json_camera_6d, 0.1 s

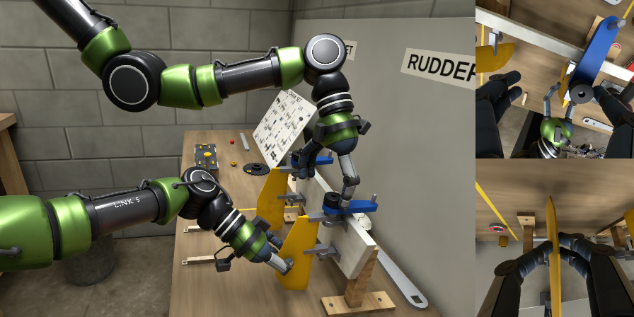R 97 205 582, 67 50 55, -37 -42 83, 1, tips 0 -9 145, 12 10 146, -12 8 147. L 170 53 565, -5 88 47, 39 45 -80, 96, tips 0 60 144, 12 -53 146, -12 -53 147. Base. Camera 539, 3 -90 -43
{"right": {"position": [0.097, 0.205, 0.582], "rotation": [-0.645, 0.758, 0.096, -0.367, -0.417, 0.831], "gripper": 0.001, "thumb": [0.000, -0.009, 0.145], "index": [0.012, 0.010, 0.146], "middle": [-0.012, 0.008, 0.147]}, "left": {"position": [0.170, 0.053, 0.565], "rotation": [0.919, -0.143, 0.368, 0.391, 0.452, -0.802], "gripper": 0.096, "thumb": [0.000, 0.060, 0.144], "index": [0.012, -0.053, 0.146], "middle": [-0.012, -0.053, 0.147]}, "base": [0.000, 0.000, 0.000]}

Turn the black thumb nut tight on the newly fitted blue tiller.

{"right": {"position": [0.097, 0.204, 0.582], "rotation": [-0.644, 0.759, 0.093, -0.369, -0.415, 0.832], "gripper": 0.000, "thumb": [0.000, 0.005, 0.138], "index": [0.012, -0.003, 0.141], "middle": [-0.012, -0.005, 0.141]}, "left": {"position": [0.165, 0.053, 0.563], "rotation": [0.923, -0.138, 0.360, 0.382, 0.453, -0.805], "gripper": 0.096, "thumb": [0.000, 0.060, 0.144], "index": [0.012, -0.053, 0.146], "middle": [-0.012, -0.053, 0.147]}, "base": [0.000, 0.000, 0.000]}
